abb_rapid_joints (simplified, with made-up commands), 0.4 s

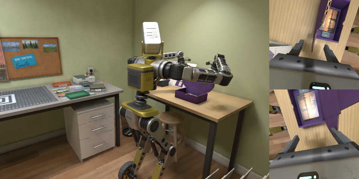R joints 79 42 -61 83 91 -99 -47, 512 -199 187, 1 28 -96, 100 -3 0, 110. L joints 94 20 -87 52 108 -86 -59, 586 94 187, -2 -36 -93, -100 3 1, 70. Torso joints 356. Base. Camera -828 -871 531, 61 74 -29, 78 -63 1
T_ROB_R: MoveAbsJ [78.7,41.5,-61.0,83.2,90.7,-99.3,-47.5], v10, fine, tool0;
T_ROB_R: g_MoveTo 110.0;
T_ROB_L: MoveAbsJ [94.0,19.6,-86.5,51.6,108.2,-85.7,-59.5], v10, fine, tool0;
T_ROB_L: g_MoveTo 70.2;
Set_torso [355.8];
Set_base [0.0,0.0,0.0];

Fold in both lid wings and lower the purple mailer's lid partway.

T_ROB_R: MoveAbsJ [82.1,38.5,-58.9,64.6,91.6,-101.4,-61.5], v200, fine, tool0;
T_ROB_L: MoveAbsJ [93.2,18.7,-86.6,52.0,107.5,-84.4,-58.3], v40, fine, tool0;
